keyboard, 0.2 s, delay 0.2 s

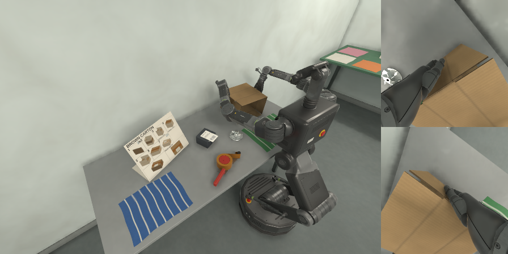R 462 910 1414, -81 45 -38, 40 89 19, 27, tips 56 104 74, 27 141 100, 4 150 106, -18 145 98, -39 121 88. L 296 912 1337, 81 45 38, 41 -89 19, 28, tips 56 -104 74, 27 -144 96, 5 -150 106, -18 -145 97, -40 -123 85. Base. Camera 1876, -5 67 74, 100 8 0

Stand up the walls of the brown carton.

R> a4 s2 L> d4 w2 x1
